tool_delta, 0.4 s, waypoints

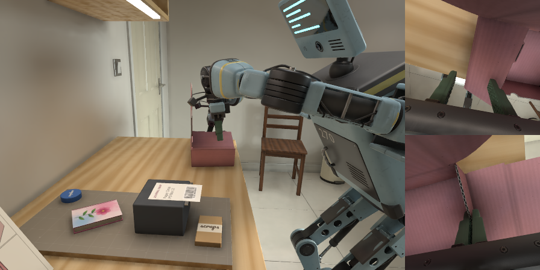R 28 340 1092, -24 97 -1, -4 1 100, 2. L 63 252 854, 12 99 1, -3 0 100, 57. Base. Camera 1228, 0 29 96, 100 -1 0

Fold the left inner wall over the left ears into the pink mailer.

R501499499500499501498 L491518542500478500505 B500500500
